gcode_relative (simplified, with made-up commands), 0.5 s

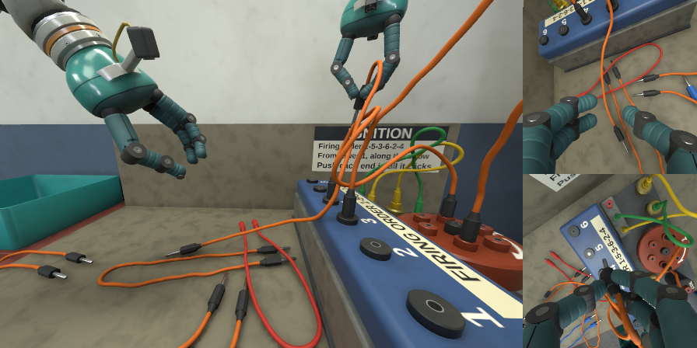R 519 -207 1145, 1 1 -100, -58 -82 -1, 2, tips 0 -11 144, 12 9 146, -12 7 147. L 460 85 1034, 15 -57 -81, -87 31 -38, 26, tips 0 22 146, 12 -21 147, -12 -21 147. Base. Head -4 13. Camera 201 -7 1072, 97 -7 -23, -7 -100 0

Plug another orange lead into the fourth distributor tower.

T1 G91 G1 X-74.9 Y-80.1 Z4.0 A0.1 B0.2 C-27.9 S0.0
T1 M100 (thumb) 0.0 4.1 -2.6
T1 M100 (index) 0.0 -3.5 -1.5
T1 M100 (middle) 0.0 -3.6 -2.1
T2 G91 G1 X-14.1 Y24.9 Z0.0 A18.7 B8.0 C-3.5 S26.4
